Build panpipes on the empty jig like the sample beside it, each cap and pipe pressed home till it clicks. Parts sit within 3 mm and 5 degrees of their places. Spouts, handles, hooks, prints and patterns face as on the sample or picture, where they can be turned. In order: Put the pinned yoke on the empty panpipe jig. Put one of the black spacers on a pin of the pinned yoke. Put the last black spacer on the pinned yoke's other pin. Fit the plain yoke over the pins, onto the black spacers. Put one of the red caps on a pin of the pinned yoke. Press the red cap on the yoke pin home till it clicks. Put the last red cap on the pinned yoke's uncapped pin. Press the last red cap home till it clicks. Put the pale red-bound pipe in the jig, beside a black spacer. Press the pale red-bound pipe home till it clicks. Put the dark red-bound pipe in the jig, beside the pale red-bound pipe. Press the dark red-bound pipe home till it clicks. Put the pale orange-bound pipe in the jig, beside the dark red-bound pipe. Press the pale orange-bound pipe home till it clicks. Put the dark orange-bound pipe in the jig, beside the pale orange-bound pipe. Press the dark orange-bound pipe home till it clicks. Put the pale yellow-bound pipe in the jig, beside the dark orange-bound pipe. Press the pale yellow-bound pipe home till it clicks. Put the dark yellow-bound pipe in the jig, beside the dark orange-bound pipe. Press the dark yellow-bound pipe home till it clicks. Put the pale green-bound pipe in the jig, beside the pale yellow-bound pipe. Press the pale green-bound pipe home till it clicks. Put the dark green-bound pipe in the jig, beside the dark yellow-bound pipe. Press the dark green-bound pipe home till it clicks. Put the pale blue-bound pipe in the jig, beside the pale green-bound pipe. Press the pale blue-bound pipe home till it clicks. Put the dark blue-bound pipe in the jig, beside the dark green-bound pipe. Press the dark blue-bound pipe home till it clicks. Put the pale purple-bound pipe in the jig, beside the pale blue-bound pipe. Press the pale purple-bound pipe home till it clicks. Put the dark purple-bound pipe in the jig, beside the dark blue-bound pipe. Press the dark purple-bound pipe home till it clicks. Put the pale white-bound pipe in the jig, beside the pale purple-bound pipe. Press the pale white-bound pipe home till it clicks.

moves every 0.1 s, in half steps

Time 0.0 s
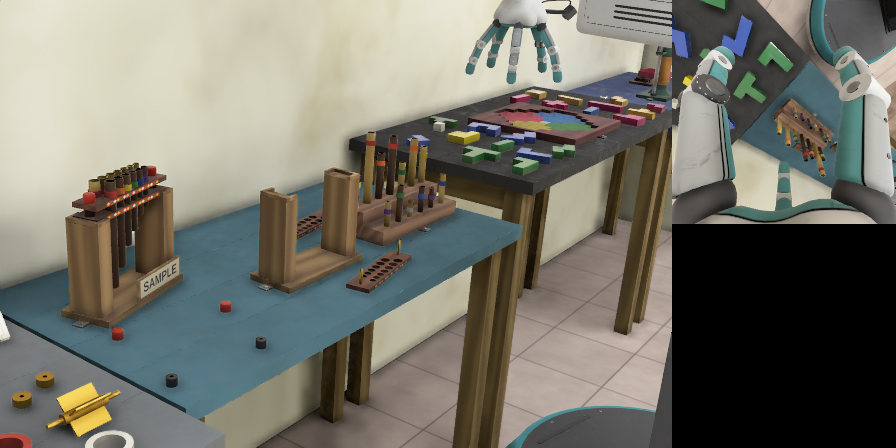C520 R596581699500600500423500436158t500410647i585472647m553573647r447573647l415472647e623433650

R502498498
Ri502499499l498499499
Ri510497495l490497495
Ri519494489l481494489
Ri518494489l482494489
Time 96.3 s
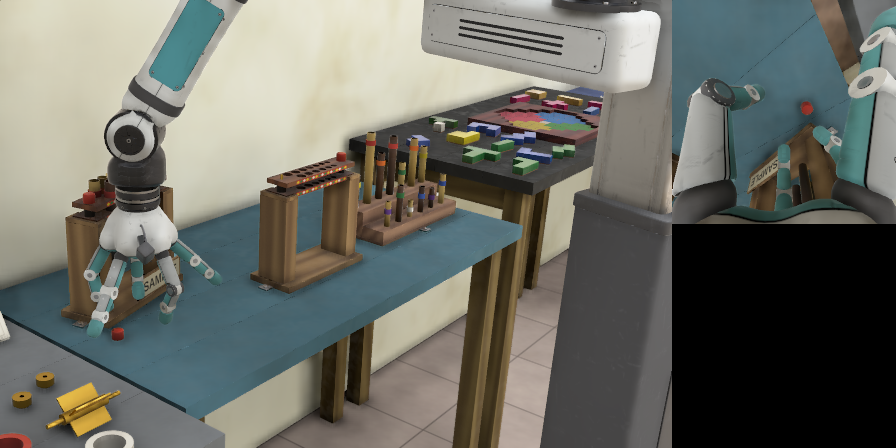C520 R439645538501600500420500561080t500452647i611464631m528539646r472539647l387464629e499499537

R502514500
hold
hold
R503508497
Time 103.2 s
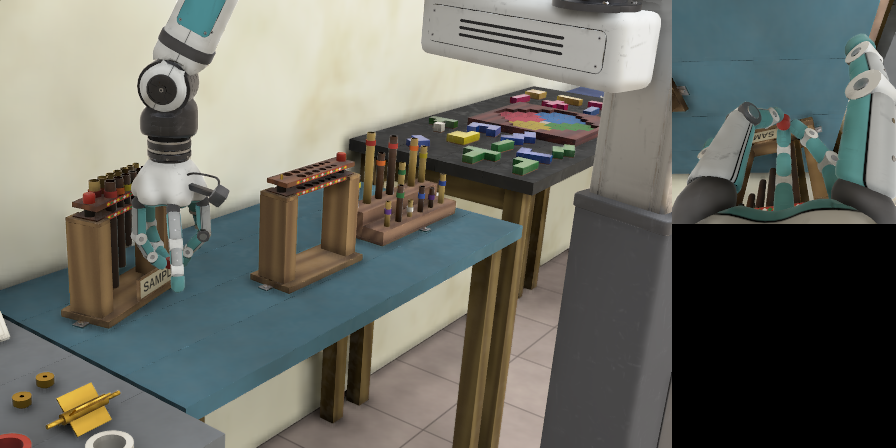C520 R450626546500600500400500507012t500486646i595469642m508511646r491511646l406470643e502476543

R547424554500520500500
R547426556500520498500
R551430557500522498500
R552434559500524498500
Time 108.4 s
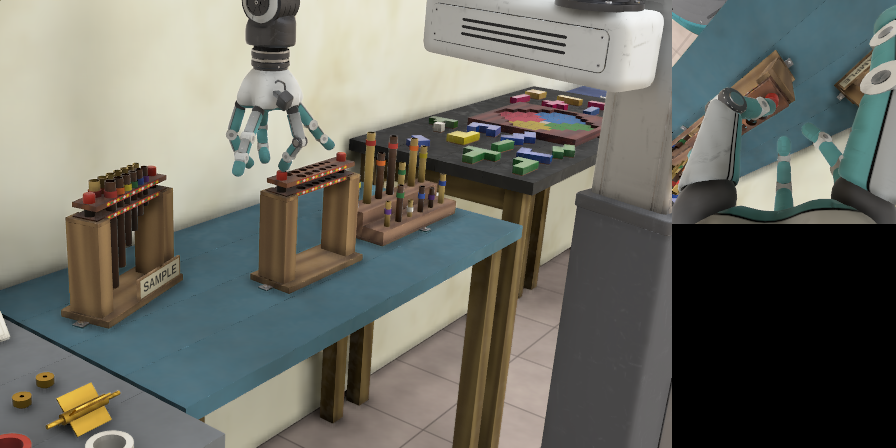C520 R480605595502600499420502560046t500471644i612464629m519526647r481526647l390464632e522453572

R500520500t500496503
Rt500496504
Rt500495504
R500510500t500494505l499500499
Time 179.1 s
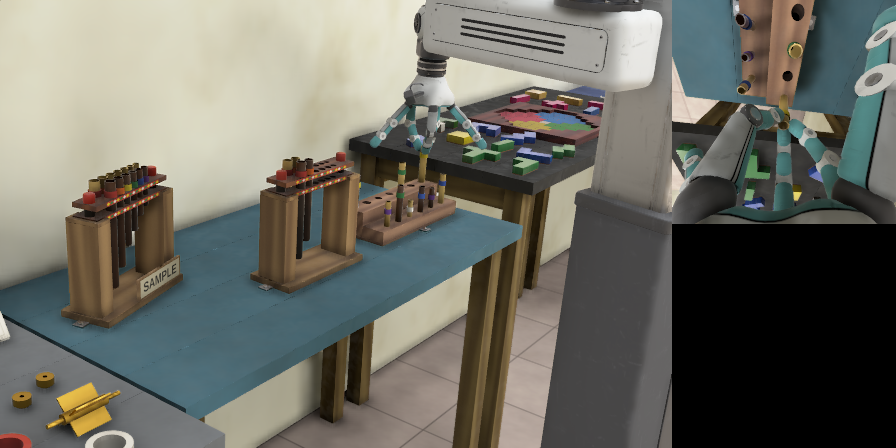C520 R554623700499600500488500599010t500487646i611464630m507510647r492511646l388463630e570495623

Ri494502505l506502505
R500494498i494502505l506502505
R500476498i494502505l506502505
R500452498t500513492i494502504l506502505
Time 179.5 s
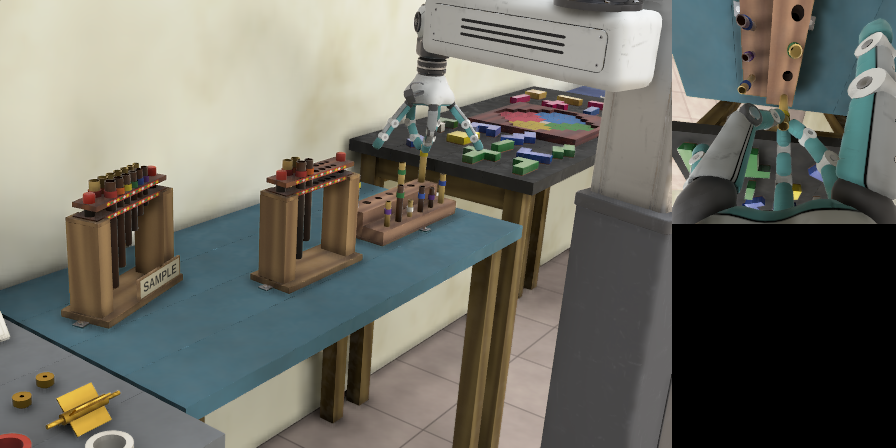C520 R554622700499600500488500599009t500487646i605466636m507510646r492510646l395466636e570493623

R500422498i494502504l506502504
R498402491i496501503l506502504
R484400472500494500500i494502504m493490493l506502504
R469414448498486500500i495501503l507502504
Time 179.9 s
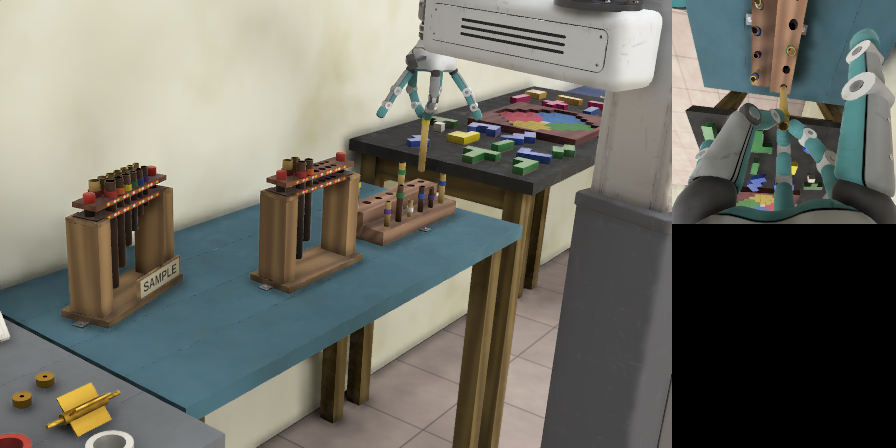C520 R553605698499600501488499599009t500487646i599468640m507510646r492510646l401468640e569475619

R456432431498480500500i499500500
R447450418500476500500i500500499
R444460412500474500500i499501500l503501502
R444462412498474500500i496501502l503501502
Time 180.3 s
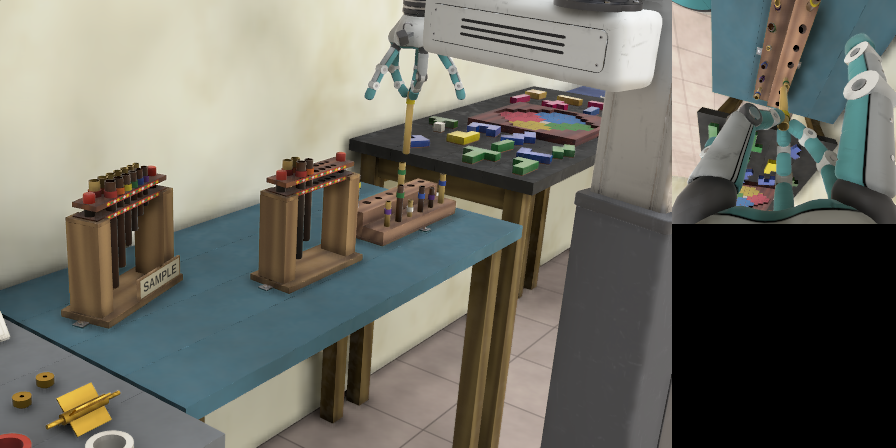C520 R543592683499600501472499596009t500487646i596469642m507510646r492510646l407470643e564457609

R444464412498474500500i494502503l503501501
R442464411498474500500l501501500
R444464412500474500500
R444464412500474500500l501500500
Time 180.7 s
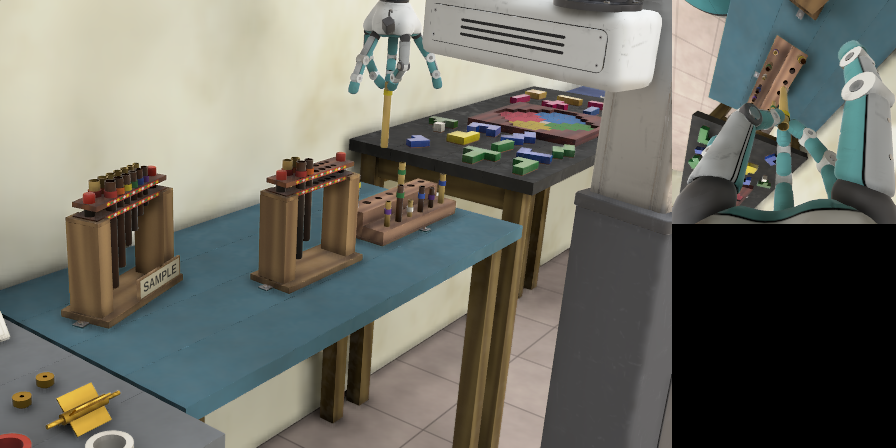C520 R529583661500600501451499587009t500487646i590471645m507510646r492510646l410471645e558445598

R445464410498474500500
R444464412498474500500
R444464412498474502500
R444464412498474502500
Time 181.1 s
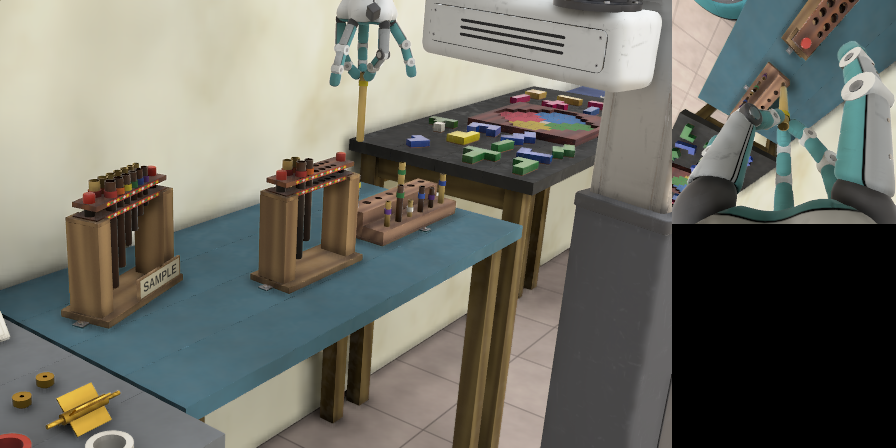C520 R516575641500600501434499575009t500487646i590471645m507510646r492510646l411471645e554435585

R446464412500474500500
R446464412500474500500
R444466412498474502500
R446474414498474502500
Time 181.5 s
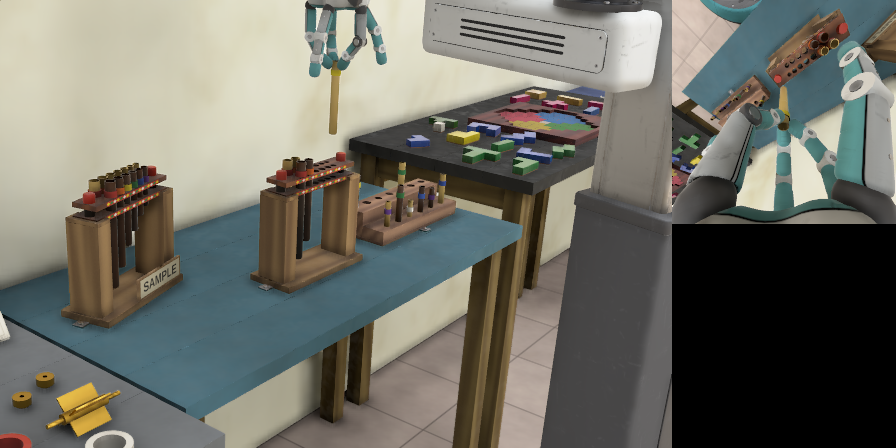C520 R505569623500600501422499563009t500487646i590471645m507510646r492510646l411471645e551429572

R451506419498476500500
R457538429498480500500
R473550457500488502500
R489544483500494502500
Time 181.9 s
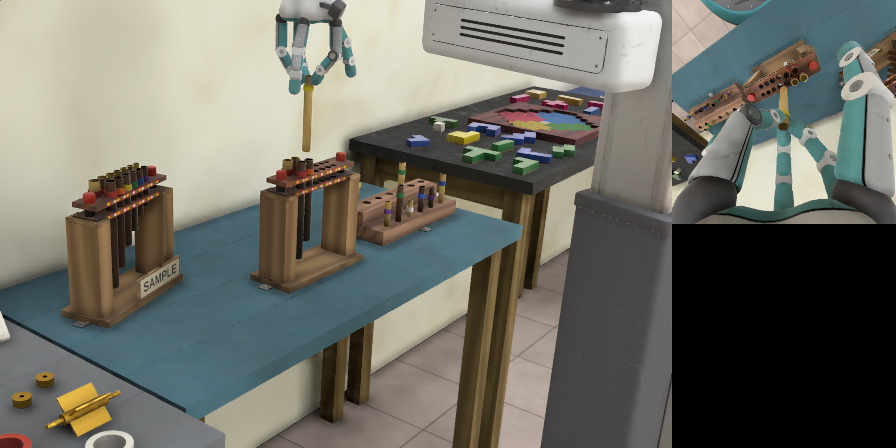C520 R494572607500600500413500549009t500487646i590471645m507510646r492510646l411471645e544431568

R501524496
hold
R504498499
hold
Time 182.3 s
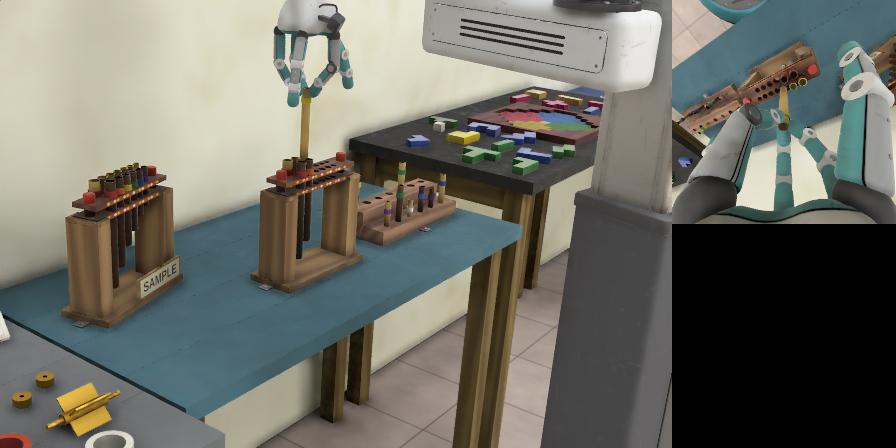C520 R493577606500600500412500547009t500487646i590471645m507510646r492510646l411471645e542432569

hold
hold
R503498503
hold
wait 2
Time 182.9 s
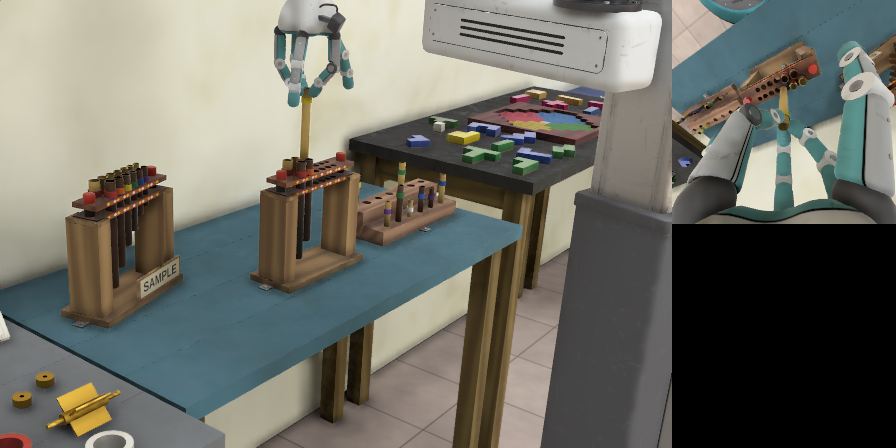C520 R494577606500600500412500547009t500487646i590471645m507510646r492510646l411471645e542432570

R502502498
R502506498
R501508496
R501508496
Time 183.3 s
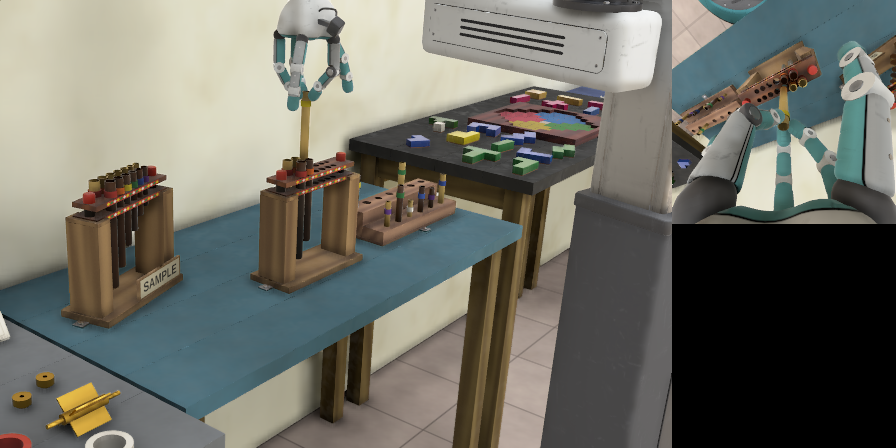C520 R493579605500600500412500547009t500487646i590471645m507510646r492510646l411471645e542433570

R500508498
R502508500
R502510498
R502510498
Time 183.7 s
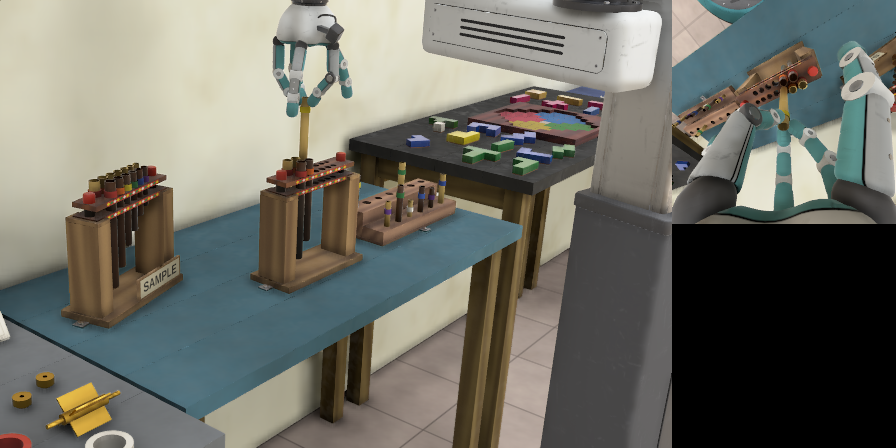C520 R493581605500600500412500547009t500487646i590471645m507510646r492510646l411471645e540434571

R502506498
hold
hold
R504512501
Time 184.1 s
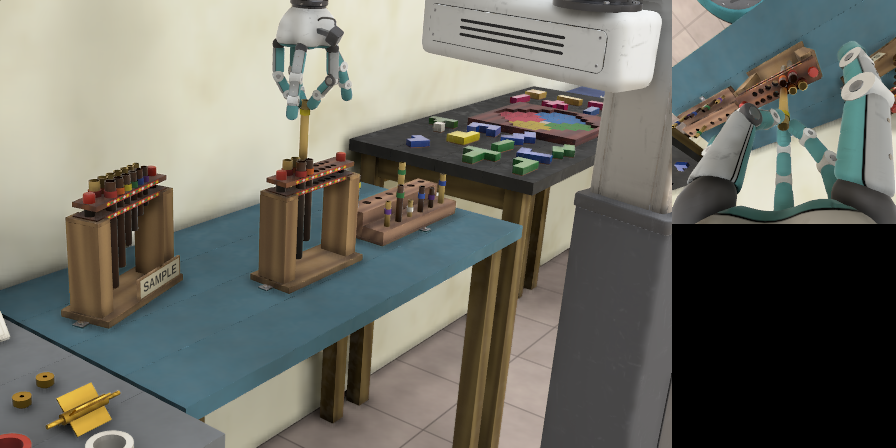C520 R493582605500600500412500547009t500487646i590471645m507510646r492510646l411471645e540435571

R504530501
R502552500
R502566498
R502560498
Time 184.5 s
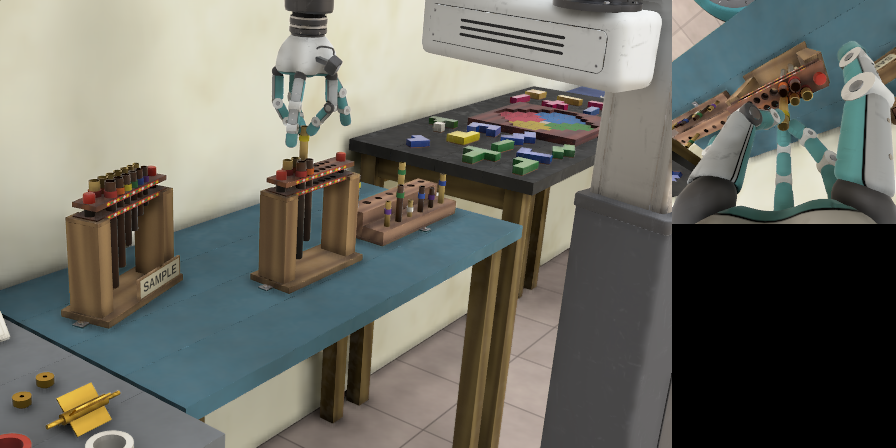C520 R493595605500600500412500547009t500487646i590471645m507510646r492510646l411471645e534442575

R504546501
R504534499
R502526498t500510495m495492495r505494496
R502514500t500503498m498497498r502498498
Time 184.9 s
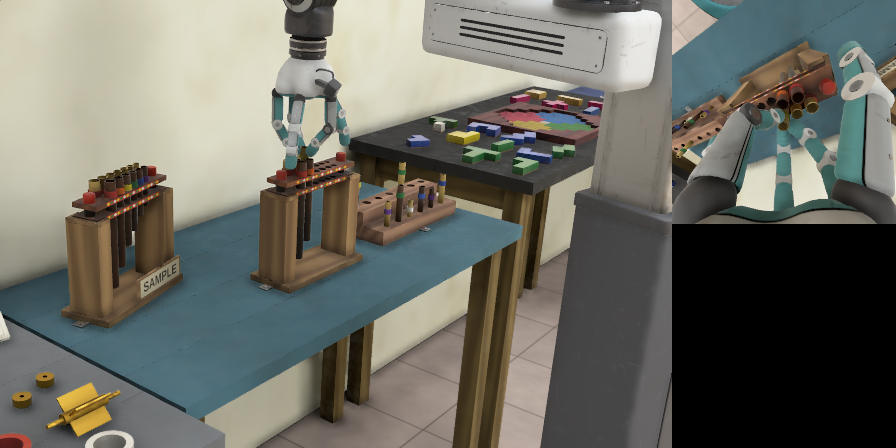C520 R493602605500600500412500547009t500487646i590471645m507510646r492510646l411471645e530448578

R502506500t500499500m500501500r500501500
Rm500501500
Rm500501500r499501500
Rt500499500m501501500
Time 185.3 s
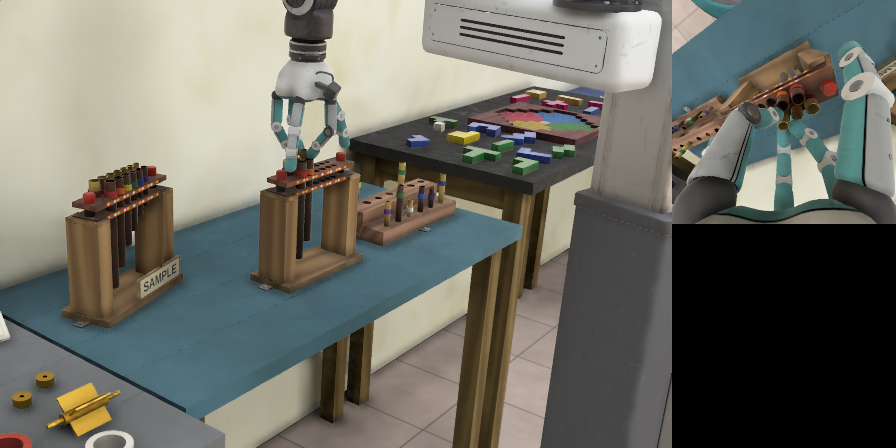C520 R493603605500600500412500547012t500486646i590471645m508511646r492512646l411471645e530448578

Rt500498499m501501499r499501499
Rm501501499
Rm501501500r499501500
hold
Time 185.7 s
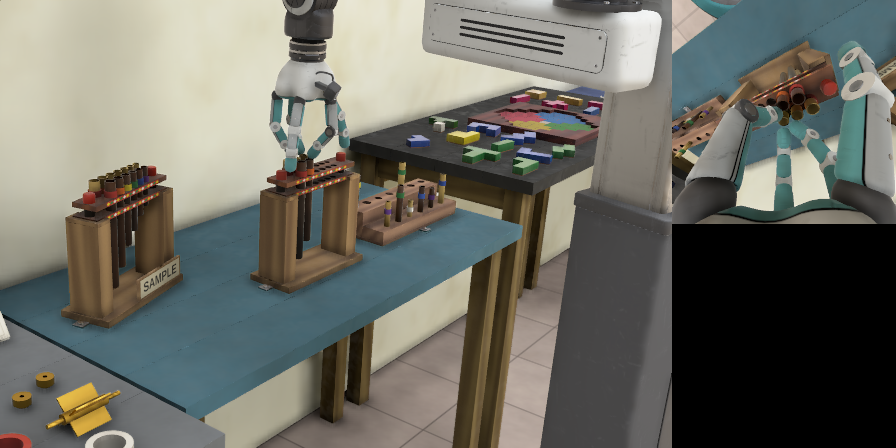C520 R493603605500600500412500547015t500484645i590471645m509512646r491512645l411471645e530448578

Rt500499500m501502500r499502500
R497490503t500494501i510497495m504505501r497505501l490497495
R488482508t500490502i515495491m506508501r494508501l487496492
R477484513t500488501i515495490m508510501r493510501l487496492
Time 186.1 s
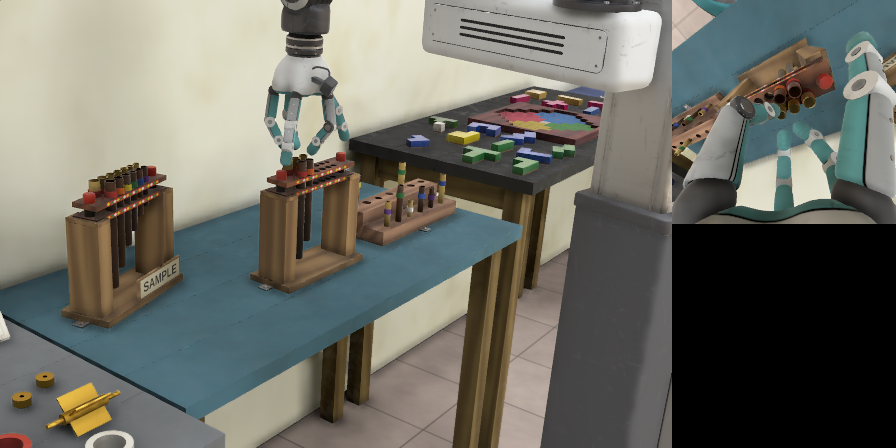C520 R491600606500600500412500547029t500477646i600468640m513518647r487518646l403468640e530448578

R465492519t500489500i512496491m507510500r493510500l487496491
R472500516t500493500i510497492r495507500
R488506508l493498495
R498508502i505498496l494498495
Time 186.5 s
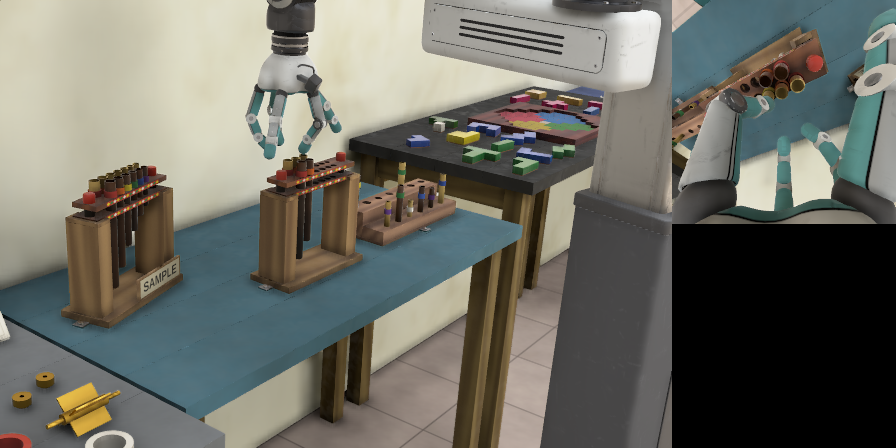C520 R486601609500600500412500547047t500468647i611464631m518526646r481526646l392465633e528450579

R502510498l495499496
R504514499l496499497
R506522499
R504522499
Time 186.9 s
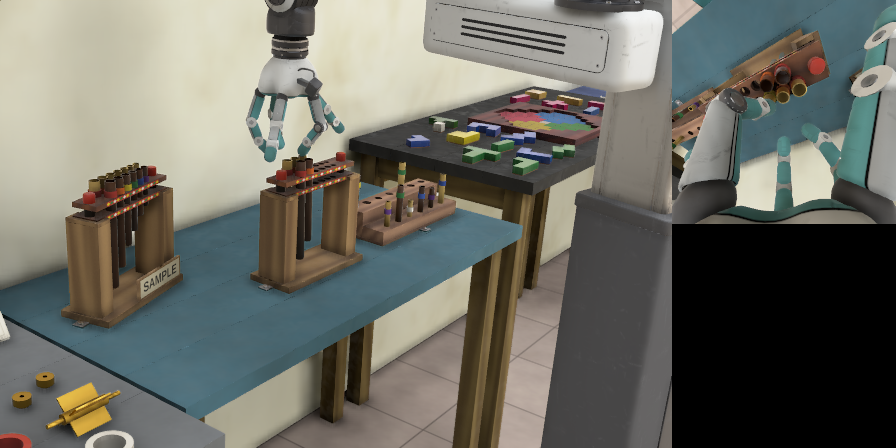C520 R486602609501600500412501547046t500472644i613463629m519526646r481526646l387463629e527452579

Rt500496503
Rt500494504
hold
Rt500493505
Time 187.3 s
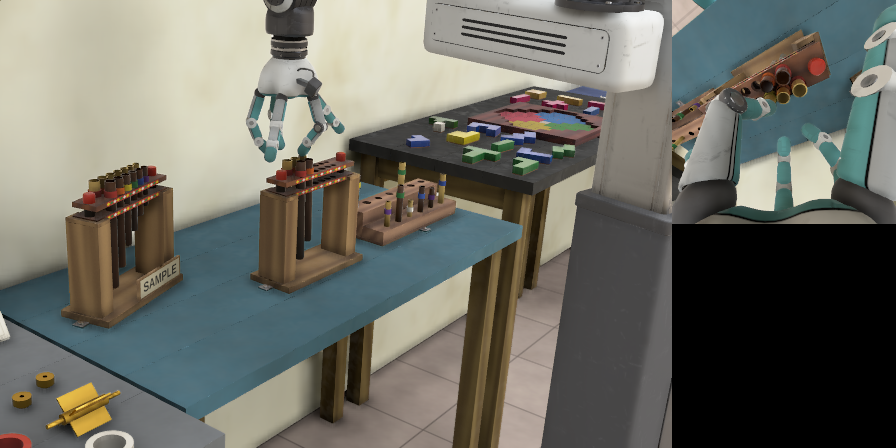C520 R486603609502600499412502547046t500472644i613463629m519526646r481526646l387463629e527452579

R500504500t500492505
R500484502m500499500
R510454512501506504500t500500501m498497500r502497500
R523426526502516502500t500508499m496494500r504494500
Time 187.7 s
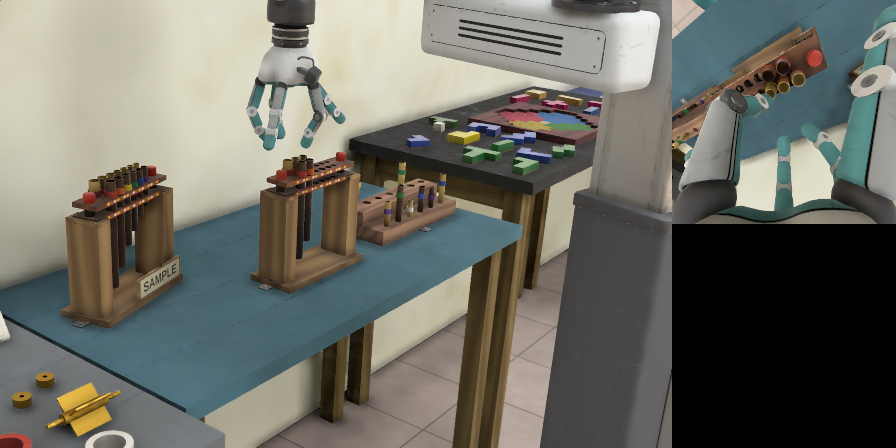C520 R487596611500600500414500551047t500467648i613463629m518525646r482525646l387463629e530449579

R541438546502528502500t500512498m494492500r506491500
R554476568502538502500t500510499m494491500r507491500
R559514577500544500500m497496500r503496500
R555540574500544500500t500505500m497496500r503496500
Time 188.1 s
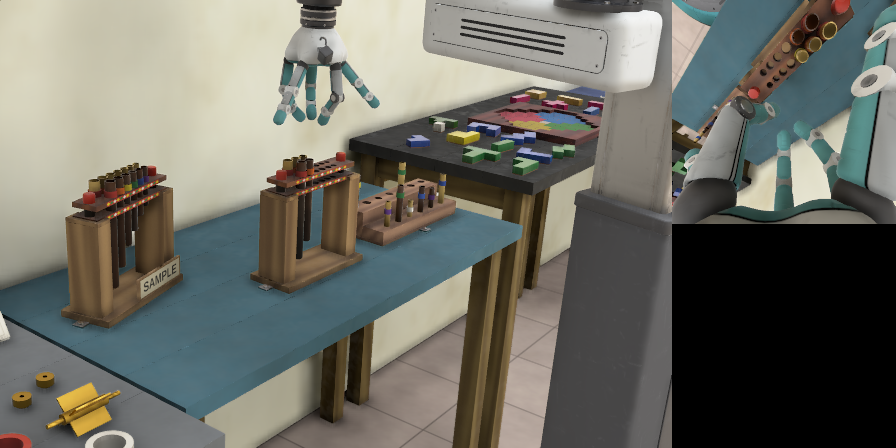C520 R498593626499600500432500573026t500479647i613463629m512517647r488517647l387463629e538445584

R555550572500542500500t500504498m498497498r502497498l501500501
R555550572500540500500t500501500m499499500r500499500l501500500
R555550572502540500500t500502499m499499499r501499499
R556550570502542500500t500505498i498501502m497496498r503496498l501501501
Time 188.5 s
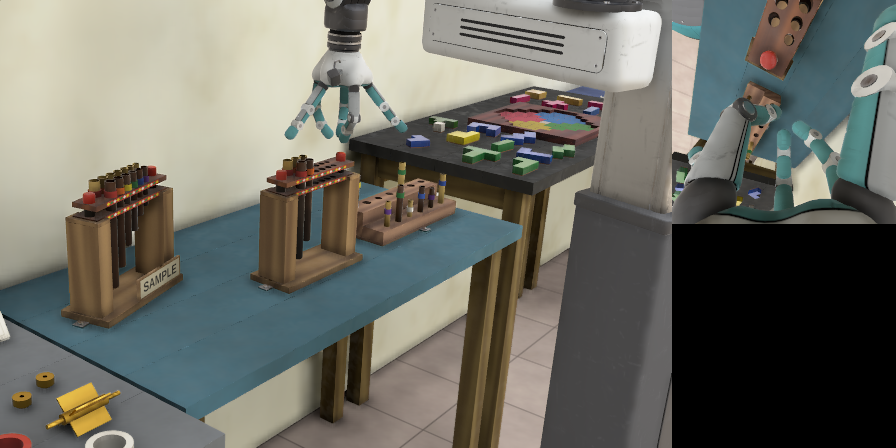C520 R508603640499600500455500589022t500481646i613463629m511515646r489515646l390464632e542455596

R553556565500540500500t500499501i500501500m500500501r500501501l497499498
R546560560500534500500t500501500m500499500r501500500
R530556540502522498500t500503499i499500501m498498499r502498499l499499499
R514546518502510498500t500499501i501499499m501501501r499501501l498499498
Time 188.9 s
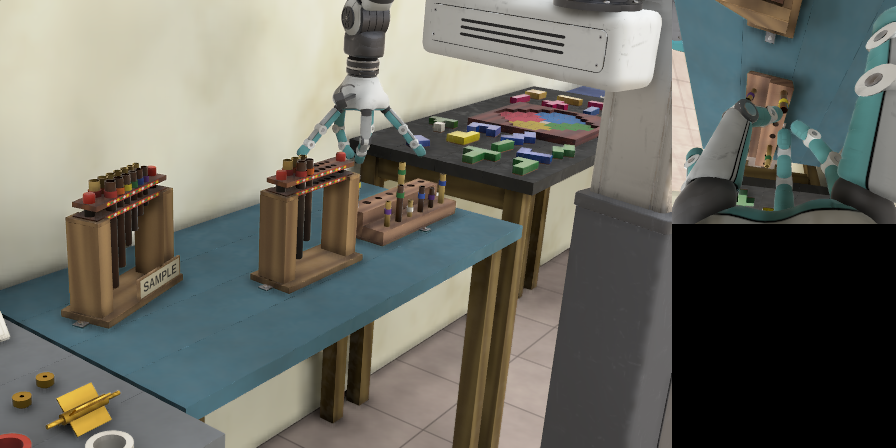C520 R518618653500600500479500598016t500484645i612464630m509513645r491513645l388463630e545467606

R503528503t500498501r499501501
Rl499500499
hold
hold
hold
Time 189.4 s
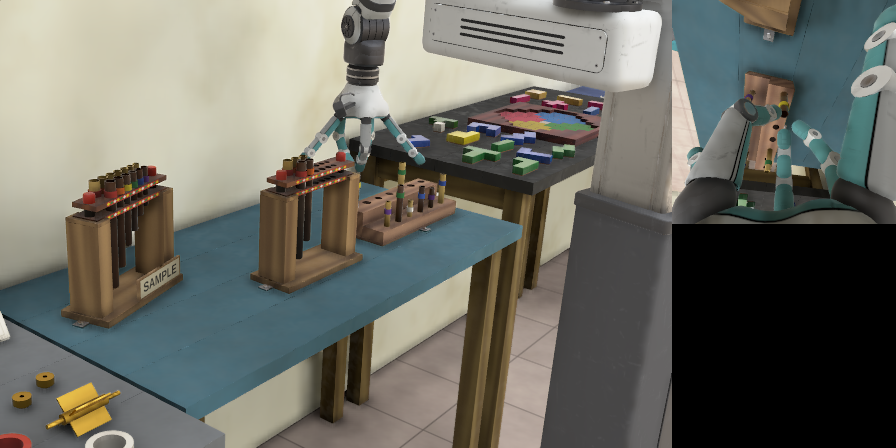C520 R518620653500600500480500598021t500481647i613463629m511515647r490515646l389464631e545470607

hold
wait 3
R502512498
R503524497
R503528497
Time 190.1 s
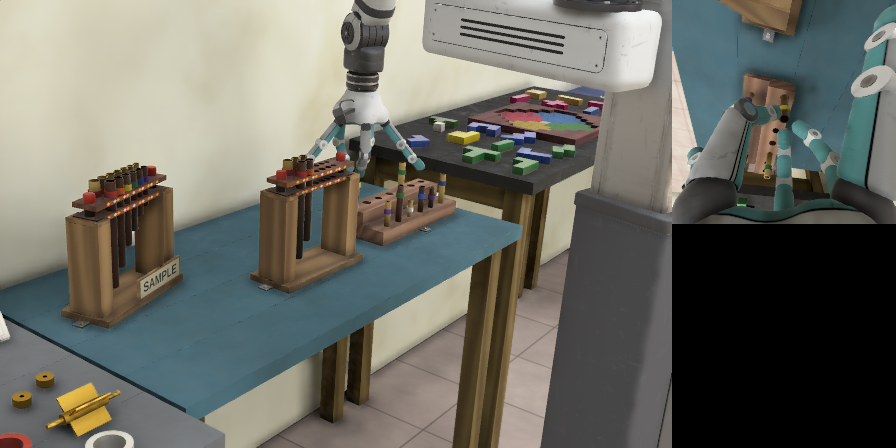C520 R518624653500600500480500598021t500481647i613463629m511515647r489515646l389464631e544472608

R502524498t500502500m498498500r501499500
R502516498t500505500m497496500r503496500
Rm496495500
Rt500505500m496495499r503496500
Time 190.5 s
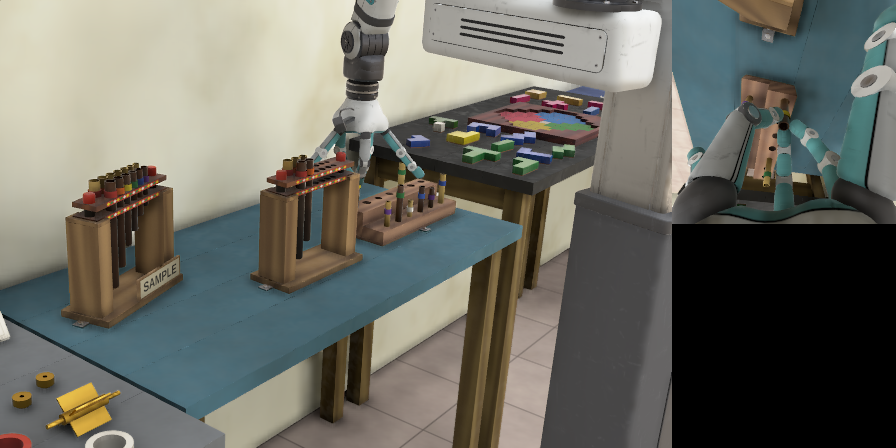C520 R518627652500600500480500598013t500486647i613463629m508511647r492512647l389464631e544475609

Rt500505500r503496500
Rt500505497i499500501m497496497r503496497l499500499
Rt500510493i496501503m494492494r505492494l502501502
Rt500513491i493502506m492489492r507490492l505502504
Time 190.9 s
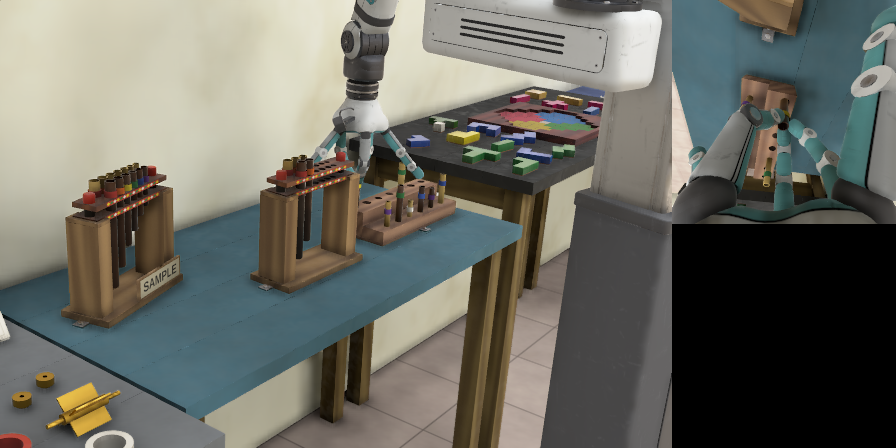C520 R518627652500600500480500598009t500488646i610464631m507510646r493510646l390465632e544475609

Rl507502506
R502496500t500513492i494502505l507502505
R502478500i494502505l506502505
R500454498i494502505l505502504
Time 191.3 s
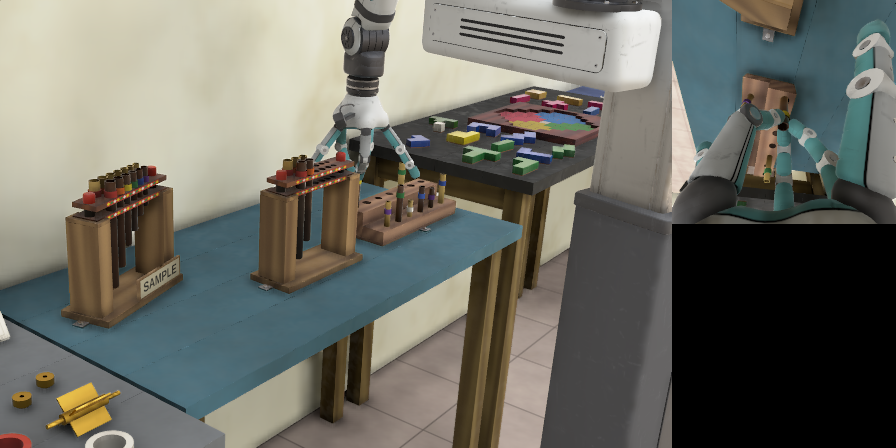C520 R518625653500600500480500598008t500488646i604466637m507509646r493510646l398467638e544474609

R500424498i494502504l506502504
R501404494i496502503l502501501
R495398478
R486402460i497501502l502500501
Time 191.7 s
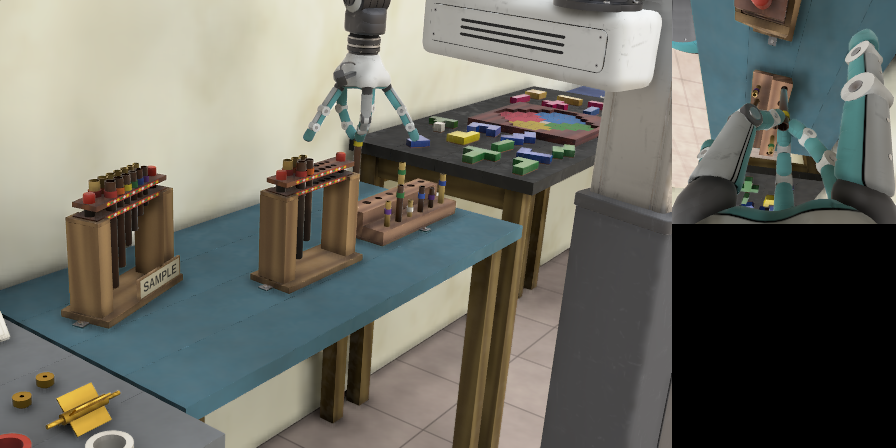C520 R517603649500600501480499598008t500488646i599468641m507510646r493510646l401468640e547458602

R481406449i498501501l504501502
R480408444
R479412440
R478416435i498501501r507490493l504501502
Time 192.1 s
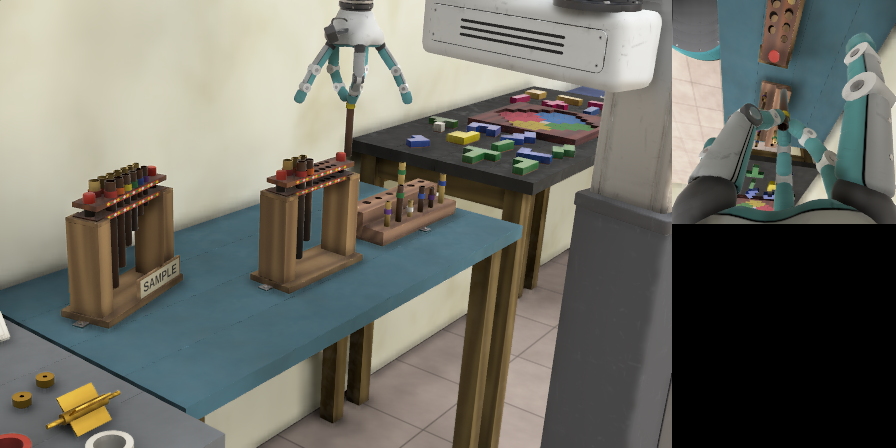C520 R512583637500600501480499598008t500488646i597469642m507510646r493510646l406469643e549441589

R474426426
R469440417i497501502l504501502
R467450411
R467464409
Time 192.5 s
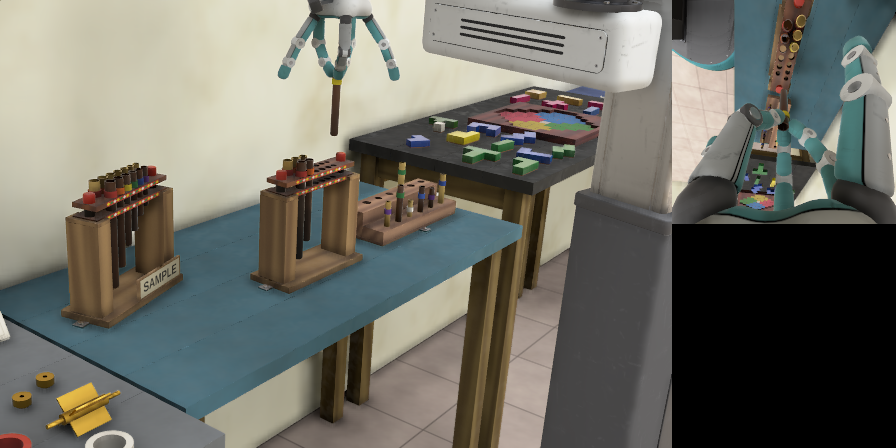C520 R505571618500600501480499598008t500488646i594470643m507509646r493510646l409470645e550430574

R468500413
R472536426
R484550453
R496546481
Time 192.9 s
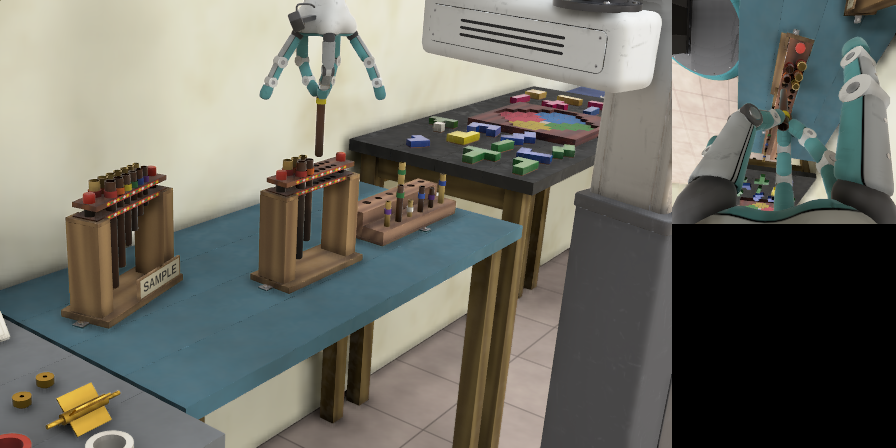C520 R499578604501600501480499598008t500488646i594470644m507509646r493510646l410470645e545430569

R501526496
R502506498500500502500
hold
hold
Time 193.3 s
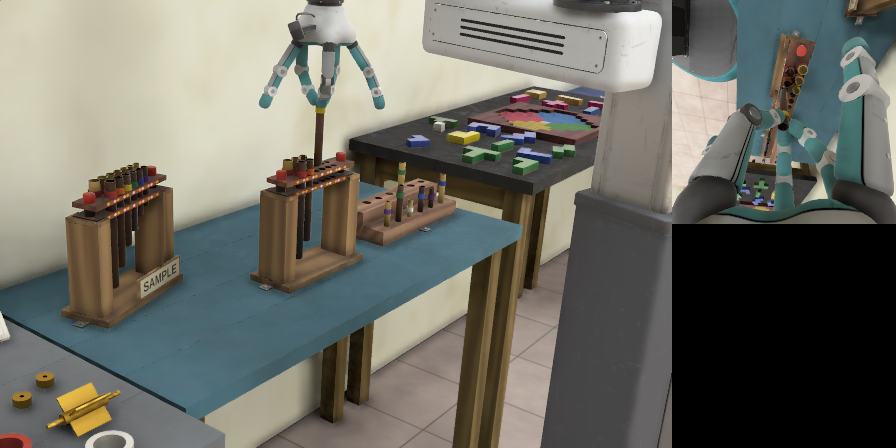C520 R499580604500600501480499598008t500488646i593470644m507509646r493510646l410470645e543432570

hold
R502502500
R500508500
R498510500
R500510500
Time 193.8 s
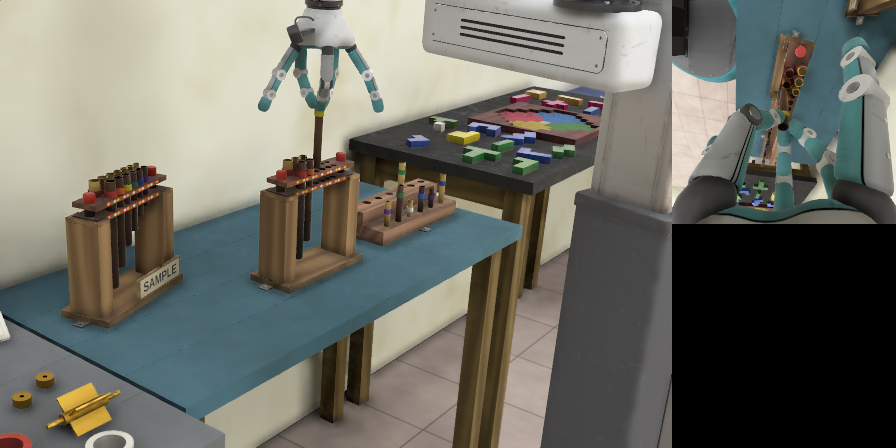C520 R499582604500600500480500598008t500488646i593470644m507509646r493510646l410470645e542433571

R502510500
R502508500
R502508500
R502510498
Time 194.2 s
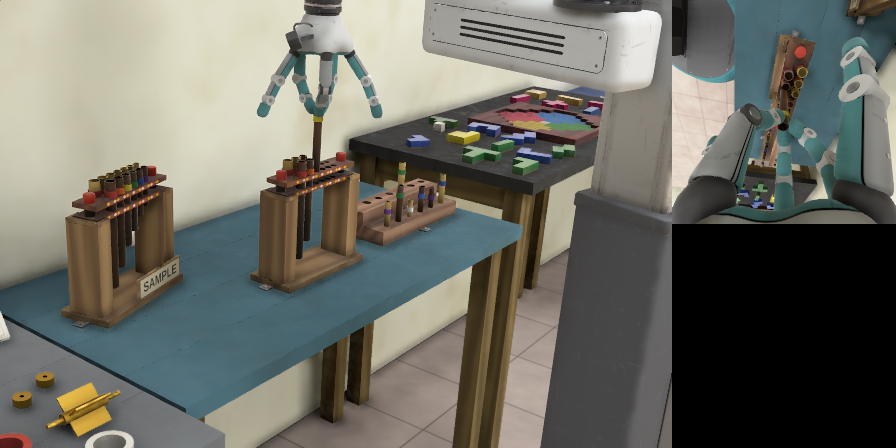C520 R499584604500600500480500598008t500488646i593470644m507510646r493510646l410470645e541434572

hold
hold
hold
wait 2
R504498501
